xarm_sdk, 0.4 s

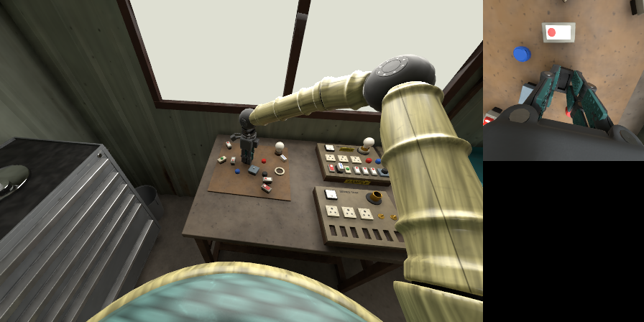R 792 97 48, 0 1 -100, 98 -22 0, 23. Base. Camera 130 14 690, 70 12 -71, 17 -99 0
arm.set_servo_cartesian([792.4, 96.9, 47.8, 179.9, -0.5, 77.3])
arm.set_gripper_position(177)
base.move(0.0, 0.0, 0.0)

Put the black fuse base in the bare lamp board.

arm.set_servo_cartesian([783.8, 85.9, 112.3, 179.8, -0.5, 75.3])
arm.set_gripper_position(84)
